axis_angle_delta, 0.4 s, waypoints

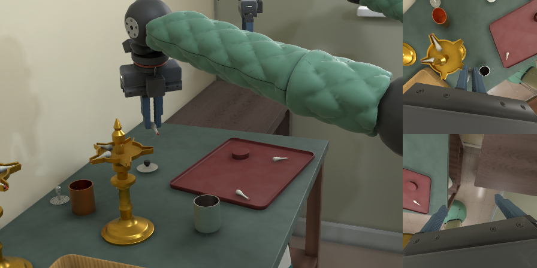R 665 -495 1079, 0 0 -100, 0 -100 0, 110. L 924 164 1065, 5 -17 -98, -96 -30 0, 11. Camera 839 1219 1457, -1 -93 -37, -100 3 -4

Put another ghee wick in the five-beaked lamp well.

right position: 0.0 0.0 0.0; rotation: -0.41 -0.91 0.00 0.1
left position: 5.5 3.9 0.1; rotation: 0.06 -0.08 1.00 2.5; gripper: 0.8
